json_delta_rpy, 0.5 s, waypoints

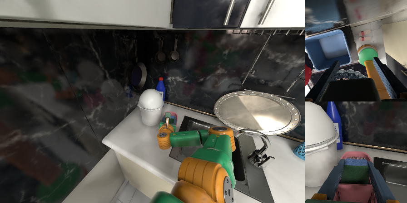R 298 -503 135, 33 -89 -32, -94 -34 -4, 52. L 419 181 300, 0 0 -100, 0 -100 0, 80. Camera 110 -72 575, 49 -66 -57, -80 -60 0

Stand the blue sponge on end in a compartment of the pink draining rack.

{"right": {"position": {"x": 0.1, "y": 0.7, "z": -1.8}, "rotation": {"roll": 0.3, "pitch": 0.1, "yaw": 0.0}, "grip": 0.92}, "left": {"position": {"x": 0.0, "y": 0.1, "z": -0.1}, "rotation": {"roll": -0.1, "pitch": -0.1, "yaw": 0.0}}}
